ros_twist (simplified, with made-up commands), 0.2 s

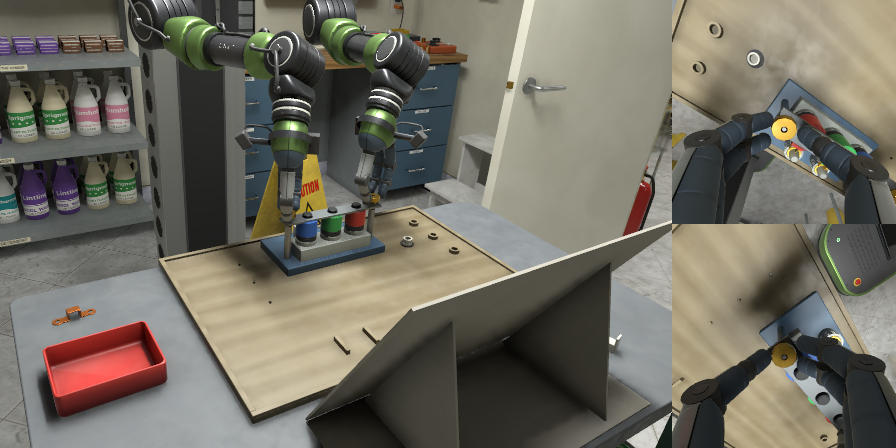R 613 -89 122, -5 3 -100, -86 51 6, 23, tips 0 -21 145, 12 20 147, -12 19 146. L 611 83 121, 0 1 -100, 50 -87 -1, 23, tips 0 22 145, 12 -19 146, -12 -19 146. Base. Camera 1354 -479 523, -74 49 -45, 52 85 7

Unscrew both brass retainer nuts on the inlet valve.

right_twist: {linear: {x: 0.002, y: -0.004, z: -0.001}, angular: {x: -0.01, y: -0.02, z: -1.88}}
right_gripper: {position: 0.029}
right_thumb: {thumb_x: 0.000, thumb_y: -0.005, thumb_z: 0.000}
right_index: {index_x: 0.000, index_y: 0.000, index_z: 0.000}
right_middle: {middle_x: 0.000, middle_y: 0.000, middle_z: 0.000}
left_twist: {linear: {x: 0.000, y: 0.000, z: 0.000}, angular: {x: -0.04, y: 0.00, z: -2.07}}
left_gripper: {position: 0.030}
left_thumb: {thumb_x: 0.000, thumb_y: 0.006, thumb_z: 0.004}
left_index: {index_x: 0.000, index_y: -0.007, index_z: -0.001}
left_middle: {middle_x: 0.000, middle_y: 0.000, middle_z: 0.000}
cmd_vel: {linear: {x: 0.000, y: 0.000}, angular: {z: 0.00}}
